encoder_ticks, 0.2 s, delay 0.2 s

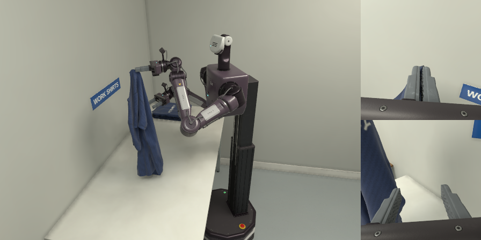R joints -12 9 18 137 -54 -26 39, 500 -156 1217, 86 48 -18, 49 -87 0, 60. L joints 69 20 -44 120 9 -93 39, 568 57 1529, 100 -1 -3, -1 -100 0, 3. Torso joints 875. Base. Camera 606 1394 1909, -17 -87 -47, -98 21 -4
1917,2156,2252,3607,1435,1748,2489,60,2838,2273,1544,3413,2151,994,2486,3,875,0,0,2048

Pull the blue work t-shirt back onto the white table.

1915,2154,2251,3609,1436,1746,2488,60,2835,2274,1548,3417,2151,994,2484,0,875,6,15,2013
